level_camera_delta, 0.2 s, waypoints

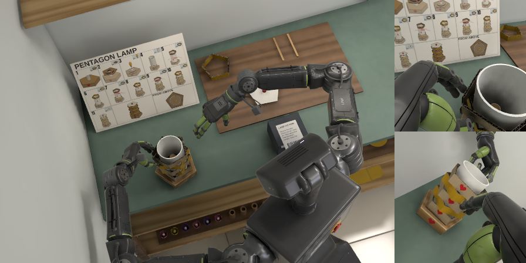R -99 1599 839, -25 96 -14, -84 -29 -47, 96, tips 15 -12 123, 24 106 124, 6 105 125, -10 40 65, -22 39 59. L -306 1585 735, 54 82 19, 34 0 -94, 38, tips 15 -20 124, 24 -73 126, 6 -73 125, -10 -40 66, -22 -39 60. Base. Camera 1740, -8 88 46, 100 9 0

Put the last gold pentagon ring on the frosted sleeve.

R500497502500503500499t500508501i500492501m500494500r500500500l501500499 L500500500500500500501t500500500i500499500m500500500r500500500l500500501 B500500500
